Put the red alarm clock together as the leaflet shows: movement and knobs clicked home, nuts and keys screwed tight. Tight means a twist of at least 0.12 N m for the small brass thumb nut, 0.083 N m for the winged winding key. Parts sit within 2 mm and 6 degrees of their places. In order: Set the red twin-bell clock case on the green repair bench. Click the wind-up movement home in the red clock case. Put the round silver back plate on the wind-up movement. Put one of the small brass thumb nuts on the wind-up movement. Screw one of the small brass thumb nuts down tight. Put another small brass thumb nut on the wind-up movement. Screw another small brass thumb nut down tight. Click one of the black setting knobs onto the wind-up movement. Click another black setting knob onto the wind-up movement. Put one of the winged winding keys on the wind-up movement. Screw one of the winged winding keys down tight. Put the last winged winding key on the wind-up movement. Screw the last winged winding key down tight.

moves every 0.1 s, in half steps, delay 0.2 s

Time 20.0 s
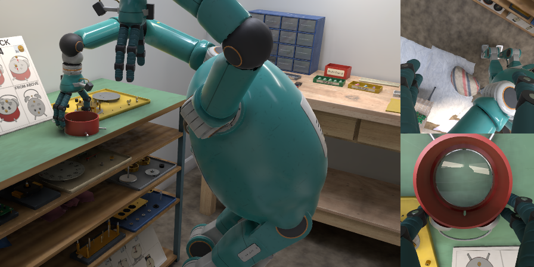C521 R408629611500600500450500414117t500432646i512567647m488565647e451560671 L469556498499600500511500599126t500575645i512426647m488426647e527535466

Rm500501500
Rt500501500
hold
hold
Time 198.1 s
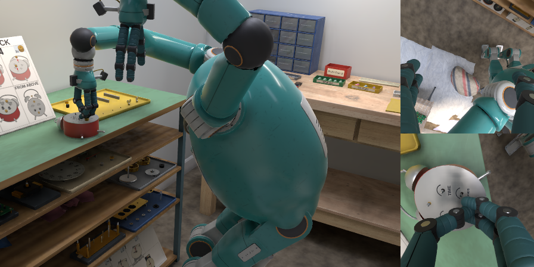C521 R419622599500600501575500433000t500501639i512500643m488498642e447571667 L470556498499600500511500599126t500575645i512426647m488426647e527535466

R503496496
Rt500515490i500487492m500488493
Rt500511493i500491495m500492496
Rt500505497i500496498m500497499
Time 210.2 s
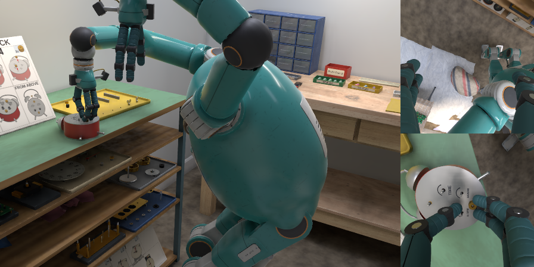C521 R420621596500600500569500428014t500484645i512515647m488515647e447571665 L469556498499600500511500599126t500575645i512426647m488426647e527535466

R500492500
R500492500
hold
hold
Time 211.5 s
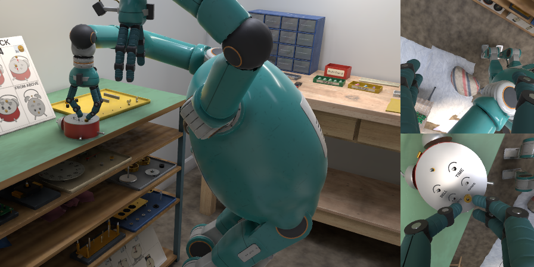C521 R421619592500600500600500503014t500484645i512515647m488515647e446571661 L469556498499600500511500599126t500575645i512426647m488426647e527535466

R500500500
R500500500
hold
R499502506
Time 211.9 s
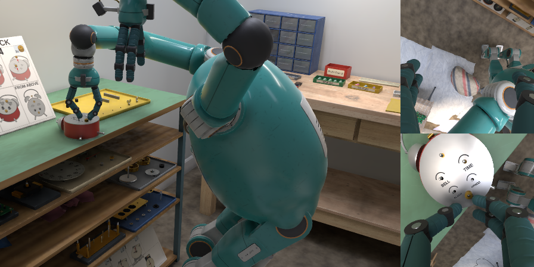C521 R421619592500600500599500517014t500484645i512515647m488515647e445572661 L469556498499600500511500599126t500575645i512426647m488426647e527535466

R498506512500500502500
R499510510
R499514504
R500512502
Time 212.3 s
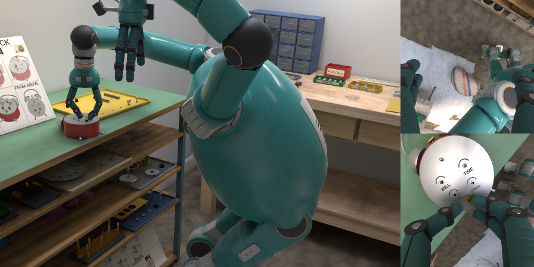C521 R421620593499600500599501517014t500484645i512515647m488515647e446572663 L469556498499600500511500599126t500575645i512426647m488426647e527535466

R500510500
hold
R500502500
hold
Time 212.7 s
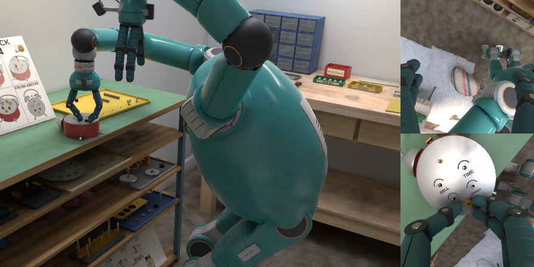C521 R421622593499600500599501517014t500484645i512515647m488515647e446573663 L469556498499600500511500599126t500575645i512426647m488426647e527535466

hold
Rt500504500i500495500m500495500
hold
Rt500504500i500495500m500495500
Rt500504501i500500499m500495500
Rt500504500i500501499m500495500
Rt500505500m500495500
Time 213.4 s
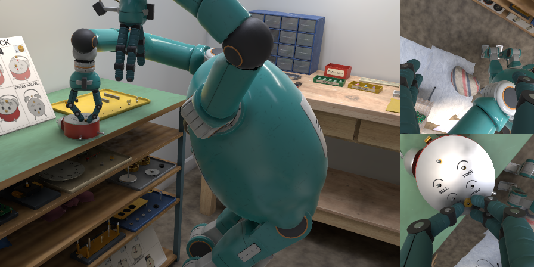C521 R421622593499600500599501517007t500488645i512513647m488510647e446573663 L470556498499600500511500599126t500575645i512426647m488426647e527535466

Rt500506497i500492498m500495498
Rt500517490i500482493m500487493
Rt500526483i500474488m500481488
Rt500520488i500478490m500487492
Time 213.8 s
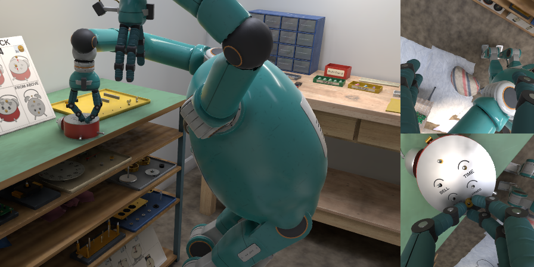C521 R421622593499600500599501517000t500492645i512513647m488505646e446573663 L469556498499600500511500599126t500575645i512426647m488426647e527535466

Rt500515492i500485493m500490495
Ri500484493
Rt500516491i500483493m500490495
Rt500517490i500483492m500489494
Ri500482492
R498506500t500518489m500488493
R500510500t500519488i500481491m500487493
R500516500i500480491
R498520500t500520487i500480490m500487492
R498522500500508498500i500479490m500486492
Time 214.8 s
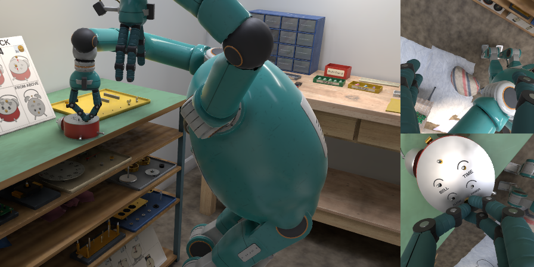C521 R421621593499600500599501517000t500496643i512510646m488500643e446573663 L470556498499600500511500599126t500575645i512426647m488426647e527535466

R498522500500522498500t500521486i500478489
R498522500500532498500t500522486m500485492
R498522502500534498500t500522485m500485491
R498522502500528500500t500523485i500476488
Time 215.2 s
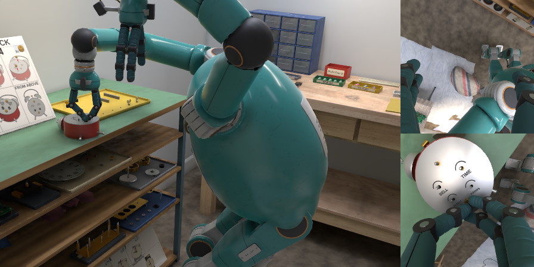C521 R421622593499600500600501503000t500497642i512510646m488500643e446573663 L470556498499600500511500599126t500575645i512426647m488426647e527535466

Rt500523484m500484490
R500522500t500524484i500475487
R500522500500502498500
Rt500525482i500474486m500483489
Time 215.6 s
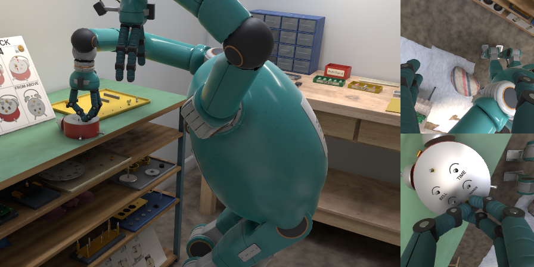C521 R421621594499600500600501491000t500497642i512510646m488500643e446573663 L470556498499600500511500599126t500575645i512426647m488426647e527535466

R500522500500510498500
R500522500498522498500
R500522500498532498500
R500522500500536498500e500504502
R500522500500530500500e500498500
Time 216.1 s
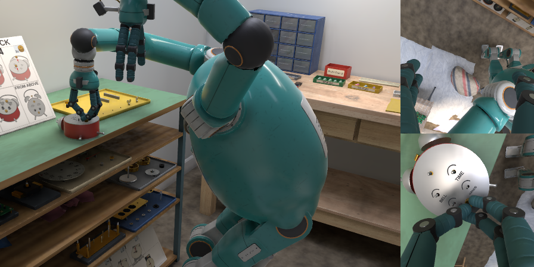C521 R420621594499600500597501475000t500497642i512510646m488499643e446573663 L470556498499600500511500599126t500575645i512426647m488426647e527535466

R500522498e500504502
R500522498498506498500
hold
hold
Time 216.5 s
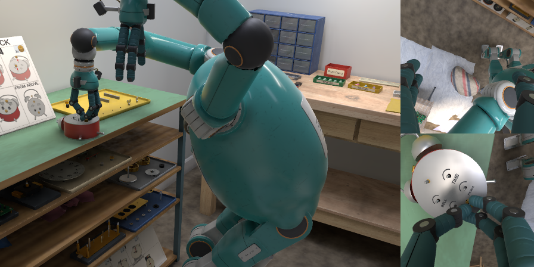C521 R420621594499600500594501466000t500498641i512510646m488499643e446572664 L470556498499600500511500599126t500575645i512426647m488426647e527535466

R501522496500510500500
R500522498500520500500
R500522498500524498500
R498522498498524498500
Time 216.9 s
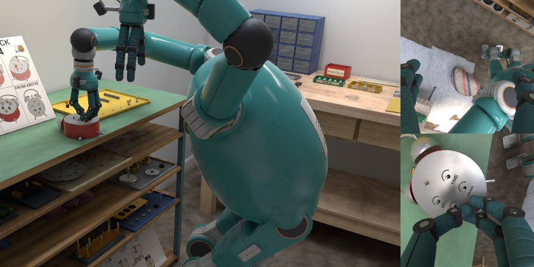C521 R420621594499600500591501458000t500498641i512510646m488499643e446572664 L470556498499600500511500599126t500575645i512426647m488426647e527535466

R501522496498516500500
hold
hold
R501516496500496498500
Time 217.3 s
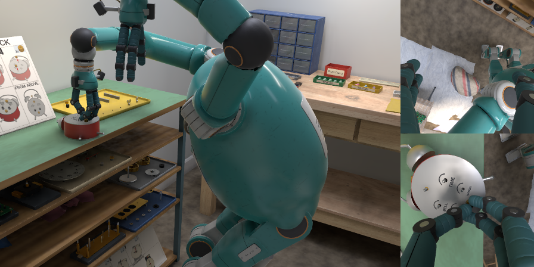C521 R420622594499600500587501450000t500498641i512510646m488499643e446572664 L470556498499600500511500599126t500575645i512426647m488426647e527535466

R501508496500492498500
R501504496
R501500496
hold
